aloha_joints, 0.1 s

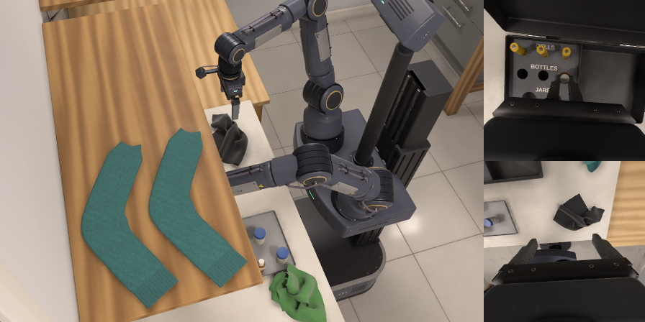R joints -14 11 8 87 -20 90 24, 410 -176 287, 0 0 -100, 0 -100 0, 110. L joints -18 49 -10 71 -24 42 24, 665 120 90, 41 0 -91, 0 -100 0, 16. Torso joints 462. Base. Camera 724 825 1466, -20 -54 -82, -95 30 3
[-0.310, 0.855, -0.171, 1.244, -0.421, 0.734, 0.415, 0.14, -0.242, 0.189, 0.148, 1.520, -0.350, 1.573, 0.413, 1.00, 0.462, 0.000, 0.000, 0.000]

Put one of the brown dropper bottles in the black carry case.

[-0.309, 0.861, -0.173, 1.252, -0.423, 0.720, 0.419, 0.00, -0.242, 0.189, 0.148, 1.520, -0.350, 1.573, 0.413, 1.00, 0.462, 0.000, 0.000, 0.000]
